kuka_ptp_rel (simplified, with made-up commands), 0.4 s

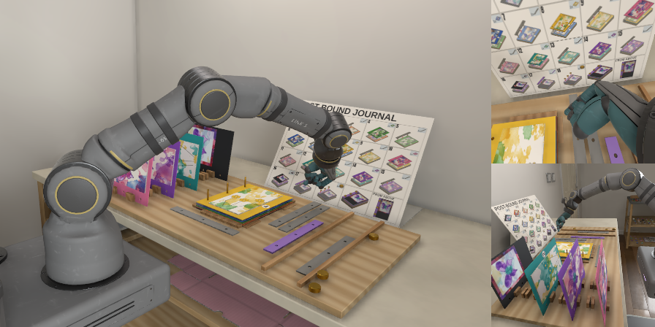R joints 36 47 17 65 24 54 11, 609 -122 918, -2 74 -67, 80 -39 -46, 0, tips 17 37 67, 15 40 104, 5 37 62. Torso joints 489. Base. Camera -279 -631 1254, 75 60 -28, 64 -77 5

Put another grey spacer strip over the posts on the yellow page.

PTP_REL {A1 0.16, A2 3.72, A3 4.36, A4 -5.04, A5 -3.55, A6 -3.34, A7 -20.57}
